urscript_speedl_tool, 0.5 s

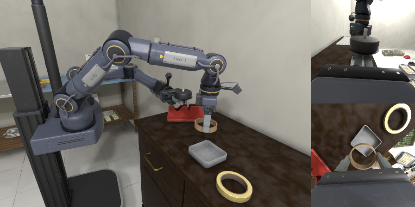R 191 316 566, 0 100 0, -26 0 -97, 80. L 119 277 690, 43 1 -90, -90 0 -43, 7. Base. Camera 457, 0 38 92, 100 0 0

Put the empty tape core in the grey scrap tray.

speedl(in_tool([0.028, 0.028, 0.127, 0.01, -0.02, 0.06]), a=5) # right
rq_move(77) # right
speedl(in_tool([0.000, 0.000, 0.000, 0.00, 0.00, 0.00]), a=5) # left
rq_move(254) # left
set_base([0.000, 0.000, 0.000])
